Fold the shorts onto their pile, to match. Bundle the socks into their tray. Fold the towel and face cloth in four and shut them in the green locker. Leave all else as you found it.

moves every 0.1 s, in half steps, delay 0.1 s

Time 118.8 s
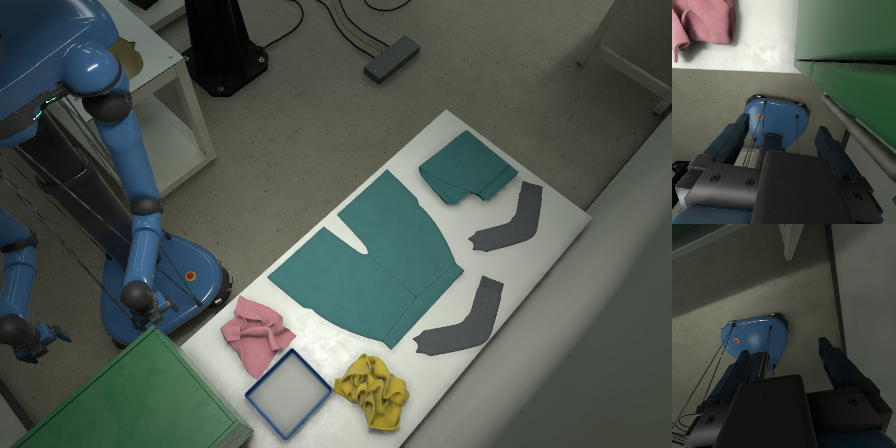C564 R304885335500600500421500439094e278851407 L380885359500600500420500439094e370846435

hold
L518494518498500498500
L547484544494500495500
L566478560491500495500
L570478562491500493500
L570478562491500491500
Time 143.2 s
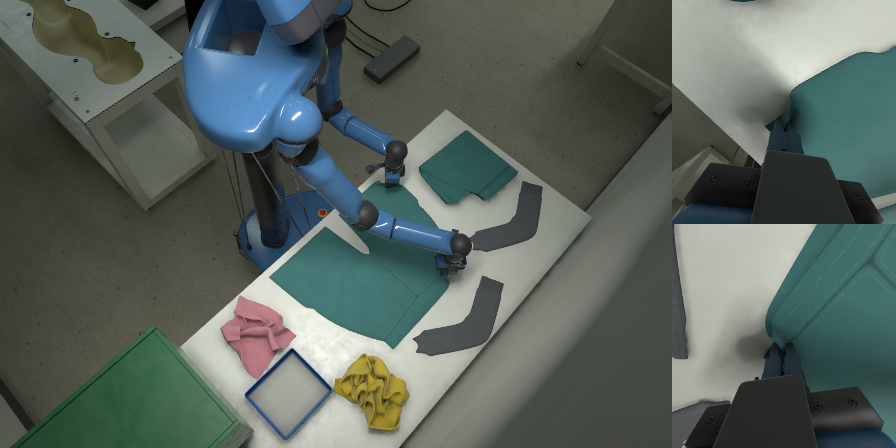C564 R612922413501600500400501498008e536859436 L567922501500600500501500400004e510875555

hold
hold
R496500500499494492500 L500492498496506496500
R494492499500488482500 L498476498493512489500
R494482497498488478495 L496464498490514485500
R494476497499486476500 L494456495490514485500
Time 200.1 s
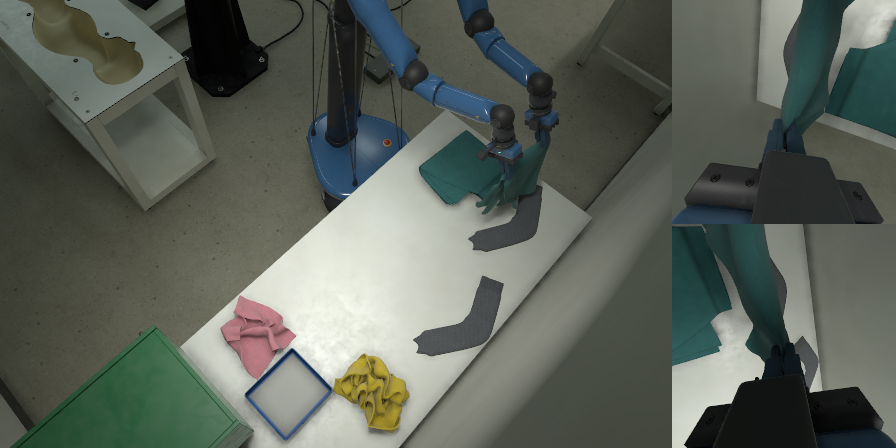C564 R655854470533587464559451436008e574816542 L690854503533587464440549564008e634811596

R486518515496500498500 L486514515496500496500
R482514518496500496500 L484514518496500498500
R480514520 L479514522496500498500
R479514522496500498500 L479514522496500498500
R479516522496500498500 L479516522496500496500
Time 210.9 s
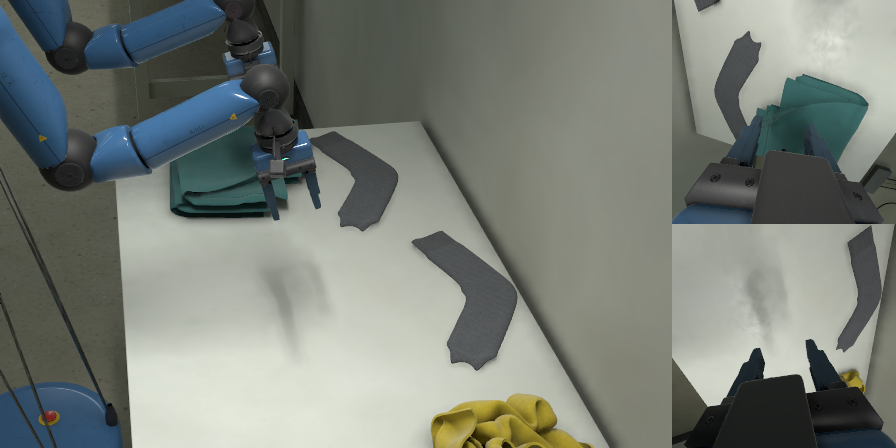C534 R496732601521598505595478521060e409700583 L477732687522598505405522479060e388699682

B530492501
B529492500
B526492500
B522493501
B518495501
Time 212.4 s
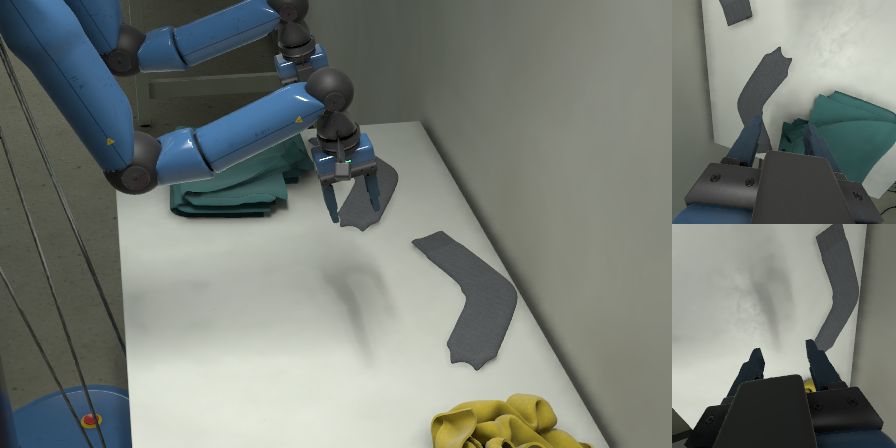C534 R515732601521598505595478522060e428700582 L496732686522598505405522479060e407699681

hold
R497502499 L497502499
R500512500e500514500 L500512500e500514500
R502528499e500528500 L502526499e500528500
R502540499e500538500 L502540499e500538500
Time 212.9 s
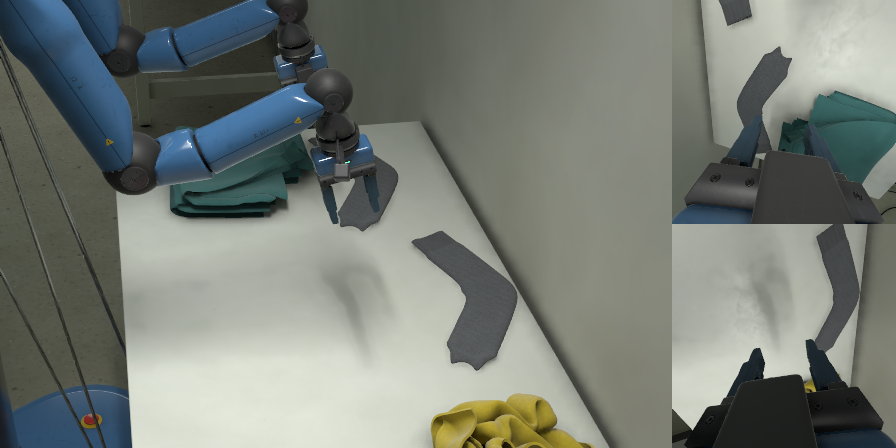C534 R515734601522598505595478522060e428703582 L496734686522597505405522479060e407702681

R500548500e497542499 L500548500e497542499
R498550501e497542499 L498550501e497542499
R498542501e498540501 L498544501e498540501
R500538500e500540500 L500538500e500540500
R500538500e500540500 L500538500e500540500
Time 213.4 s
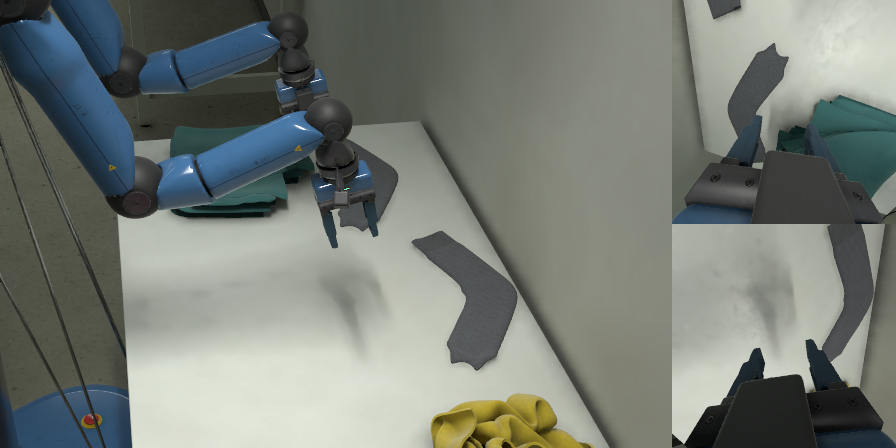C534 R515747601521598505595478522060e427714582 L496747686522598505405522479060e406713681

R500538500e500540500 L500538500e500540500
R500536500e500540500 L500538500e500540500
R500538500e500540500 L500538500e500540500
R500540500e500540500 L500538500e500540500
R500540500e500540500 L500538500e500540500
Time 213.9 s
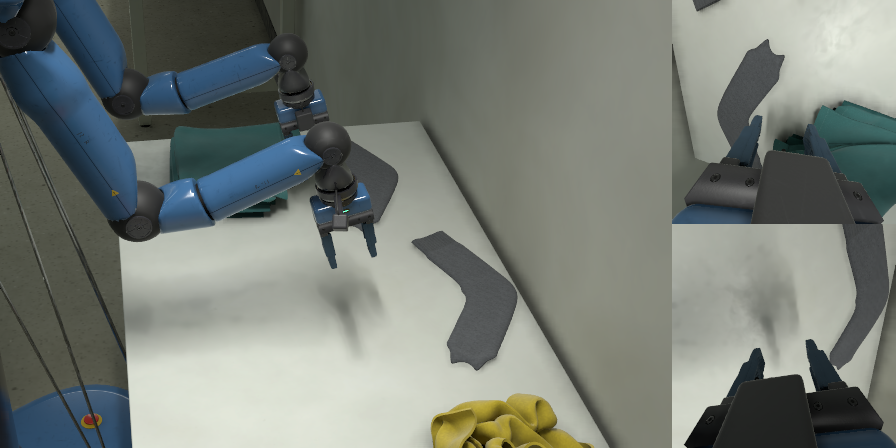C534 R515758601522598505595478522060e427725582 L496758686522598505405522479060e406724681

R500536500e500540500 L500536500e500540500
R500526500e503538501 L500526500e503538501
R500512500e503524501 L500512500e503524501
hold
hold
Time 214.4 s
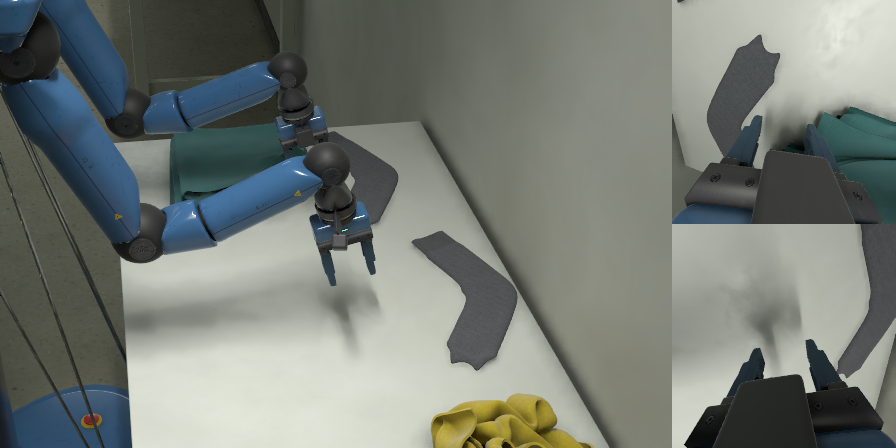C534 R515765601522598505595478522060e428733582 L496765686522597505405522479060e407732681

hold
hold
L496492502497492499460
L494482505496482497460
L494476505495480496460
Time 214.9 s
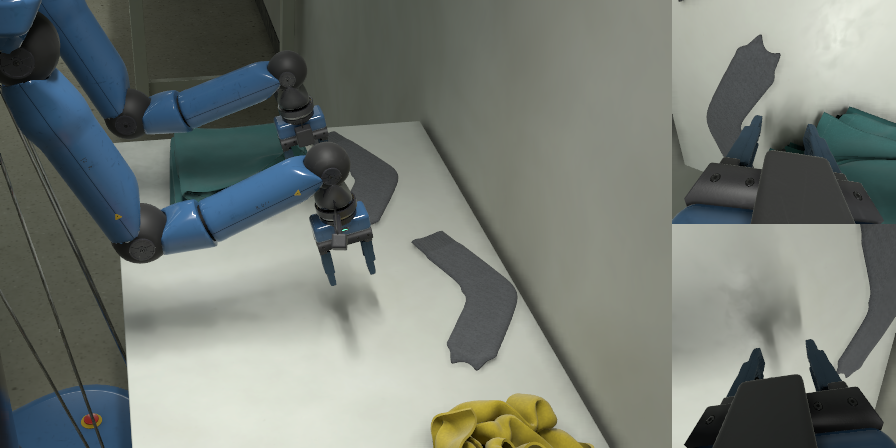C534 R515765601521598505595478522060e428733582 L495763687522597504406522475060e407732681

L494476505495480496460
L492476506496478497460
L493476508495478498471
L495478507494478496500
L495480507495476496500
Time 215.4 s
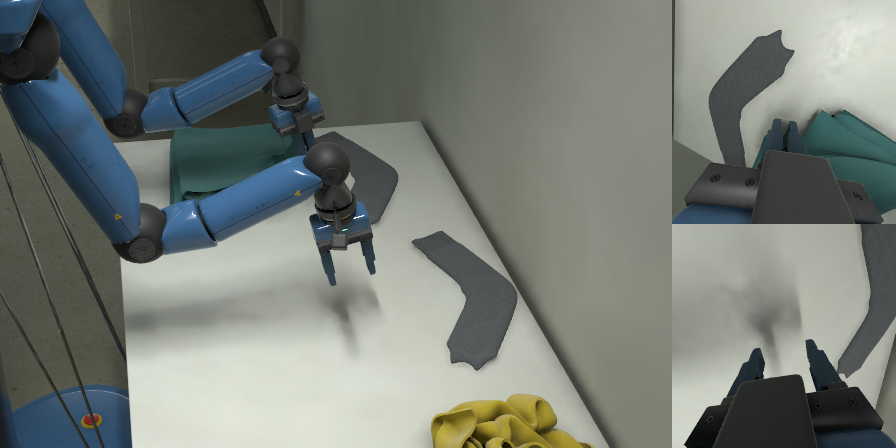C534 R515765601522598505595478522060e428733582 L494757689524597505414524455000e406732682

L493484508495474496500
L492488511494474496500
L490494512494474496500
L491498514494472496500
L491500514495470498500
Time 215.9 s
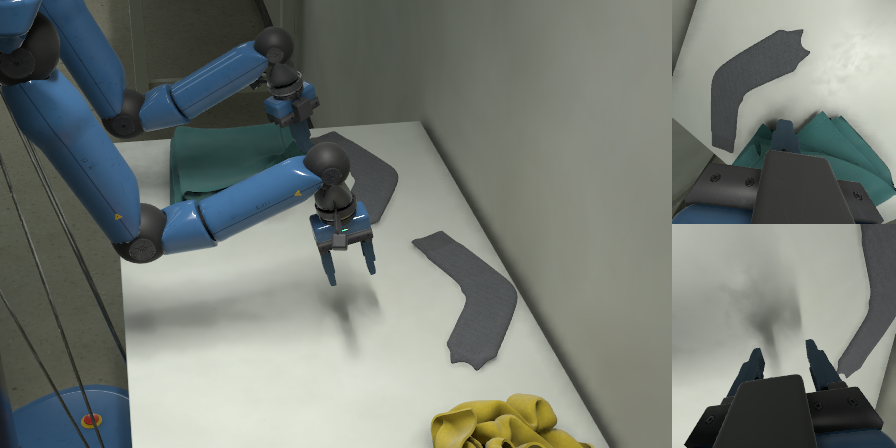C534 R515765601522598505595478522060e428733582 L492753691527596506429524434000e404733683

L491500514495468498500
L491500514495468498500
L489500514495468498500
L488500515495466498500
L489500517495466498500
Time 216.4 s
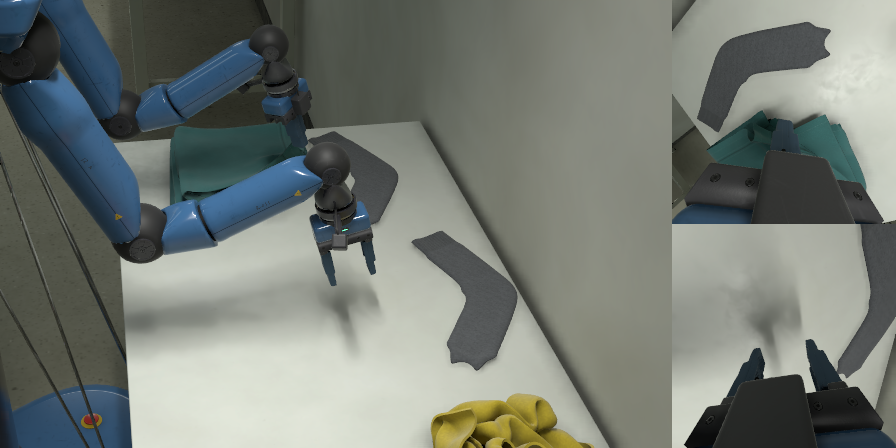C534 R515765601521598505595478522060e428733582 L489753696526596510457521412000e402734683

L489500517495466498500
L487500518495464498500
L487500518495464498500
L489500517493466499500
L488502520493466499500
